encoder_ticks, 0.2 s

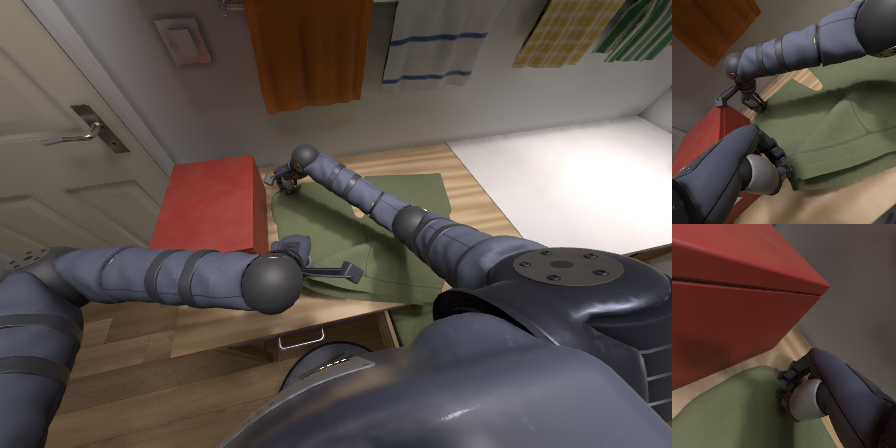R joints 44 17 -40 77 31 -66 18, 658 -103 161, -1 5 -100, 96 29 0, 0, tips 17 47 120, 19 62 126, 5 59 125, -13 56 122, -27 57 109. L joints 73 12 -94 133 36 -101 94, 329 -55 259, 0 0 -100, -93 37 0, 0, tips 18 -48 121, 16 -61 126, 4 -57 125, -12 -51 122, -27 -53 109. Torso joints 679. Base. Head -25 55. Camera 115 -30 724, 52 -24 -82, -42 -91 0
2544,2247,1591,2919,2397,1297,2248,0,17,47,120,19,62,126,5,59,125,-13,56,122,-27,57,109,2875,2179,984,3563,2457,901,3114,0,18,-48,121,16,-61,126,4,-57,125,-12,-51,122,-27,-53,109,679,0,0,2048,1763,2673

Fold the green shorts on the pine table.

2542,2247,1591,2919,2397,1297,2248,0,20,69,108,20,40,118,5,51,121,-13,54,122,-27,56,109,2876,2180,985,3562,2458,901,3113,0,20,-72,107,20,-39,117,5,-46,120,-12,-51,122,-27,-53,109,678,0,0,2048,1763,2673
